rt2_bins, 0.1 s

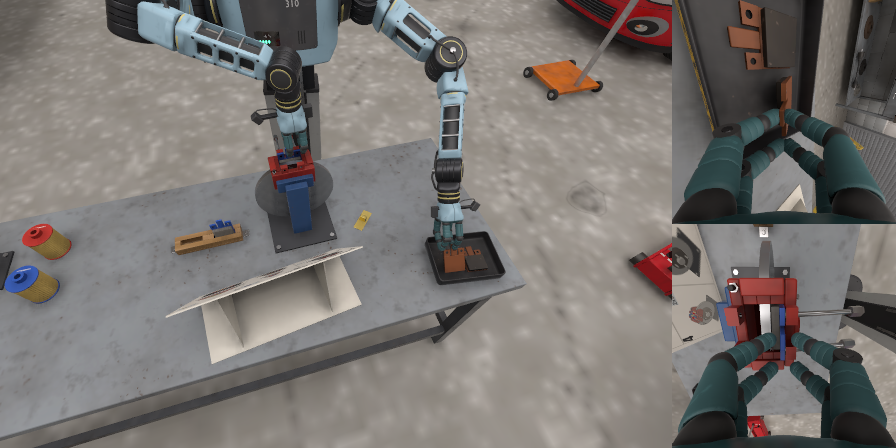R 406 13 286, -4 1 -100, -98 -18 4, 15, tips 19 -15 131, 19 15 131, -19 14 131, -19 -14 131. L 626 431 68, 65 2 -76, 76 2 65, 0, tips 19 6 130, 19 -9 130, -19 -4 130, -19 5 129. Base. Camera 1059 50 883, -55 6 -83, 10 99 1

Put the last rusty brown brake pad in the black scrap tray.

0 130 123 137 128 128 128 213 128 127 128 128 129 128 128 129 128 128 127 128 128 128 127 128 128 128 255 128 132 129 128 121 131 128 122 130 128 134 130 128 128 128
